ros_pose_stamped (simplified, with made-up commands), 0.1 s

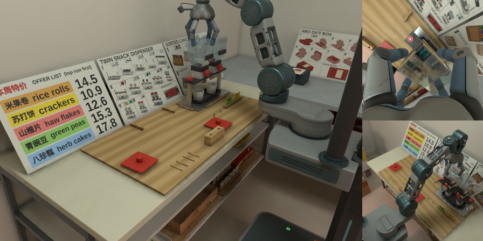R 609 -48 320, -1 0 -100, 1 -100 0, 97, tips 0 -58 157, 58 0 157, 0 58 158, -57 0 157. Base. Camera -143 1101 607, 53 -71 -45, -80 -61 2
pose: {position: {x: 0.6090, y: -0.0481, z: 0.3201}, orientation: {x: 1.000, y: 0.006, z: -0.004, w: 0.001}}
gripper: {position: 0.0969}
thumb: {thumb_x: 0.0000, thumb_y: -0.0579, thumb_z: 0.1573}
index: {index_x: 0.0581, index_y: 0.0000, index_z: 0.1575}
middle: {middle_x: 0.0000, middle_y: 0.0580, middle_z: 0.1577}
ring: {ring_x: -0.0574, ring_y: 0.0000, ring_z: 0.1572}
base: {forward: 0.0000, left: 0.0000, turn_left: 0.000}

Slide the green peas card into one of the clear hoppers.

pose: {position: {x: 0.6091, y: -0.0481, z: 0.3235}, orientation: {x: 1.000, y: 0.006, z: -0.001, w: 0.000}}
gripper: {position: 0.0970}
thumb: {thumb_x: 0.0000, thumb_y: -0.0576, thumb_z: 0.1578}
index: {index_x: 0.0585, index_y: 0.0000, index_z: 0.1575}
middle: {middle_x: 0.0000, middle_y: 0.0576, middle_z: 0.1576}
ring: {ring_x: -0.0575, ring_y: 0.0000, ring_z: 0.1572}
base: {forward: 0.0001, left: 0.0000, turn_left: 0.000}
